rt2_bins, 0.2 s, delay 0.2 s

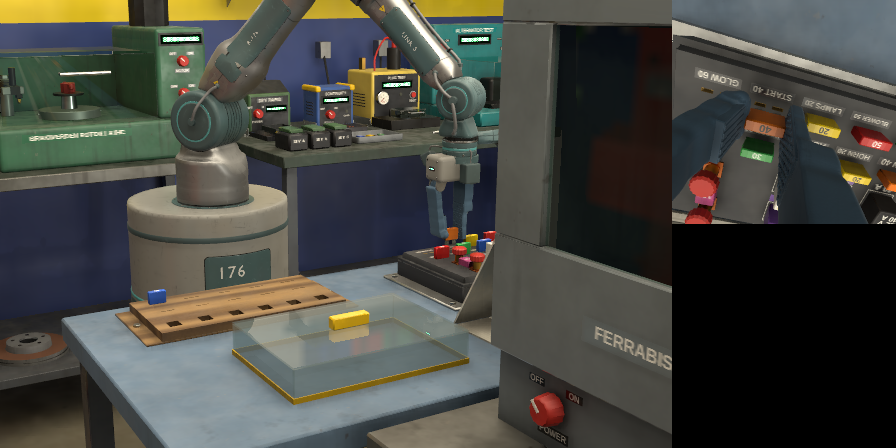R 475 309 79, -1 0 -100, 1 100 0, 28. Base. Camera 1811 -702 499, -85 48 -24, 49 87 0

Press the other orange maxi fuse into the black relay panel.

0 128 128 124 128 127 130 255 128 128 128
